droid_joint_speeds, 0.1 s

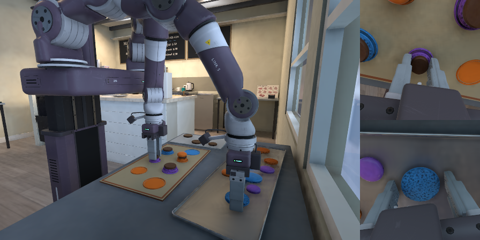R joints -6 68 24 58 0 29 6, 532 -139 19, 1 0 -100, 1 -100 0, 71. L joints -48 59 20 120 0 -20 48, 222 10 29, 0 0 -100, 0 -100 0, 27. Torso joints 808. Base. Camera 556 -580 285, -36 91 -18, 93 37 0

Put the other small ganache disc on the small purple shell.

[-0.01, 0.00, 0.00, 0.00, 0.01, 0.02, 0.00, 0.42, 0.00, -0.02, -0.01, 0.01, 0.00, 0.03, 0.00, 0.58, 0.000, 0.000, 0.000, 0.00]
